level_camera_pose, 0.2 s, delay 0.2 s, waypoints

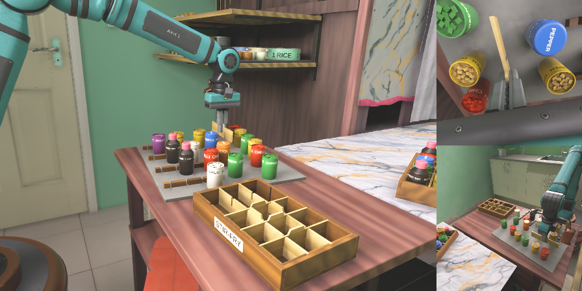R 19 271 1039, 0 100 0, -91 0 -42, 3. Camera 347, 1 31 95, 100 -2 0
R505568510500600500409500458003

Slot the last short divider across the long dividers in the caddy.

R506558500500600500404500471000
